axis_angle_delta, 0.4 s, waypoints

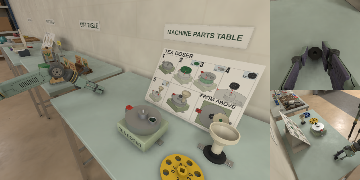R 806 229 32, 75 -25 -61, -32 -95 0, 33. Camera 454 -448 425, 61 63 -49, 71 -70 -1

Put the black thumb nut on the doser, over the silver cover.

position: 0.0 0.0 0.0; rotation: 0.81 0.53 0.24 0.1; gripper: 2.0
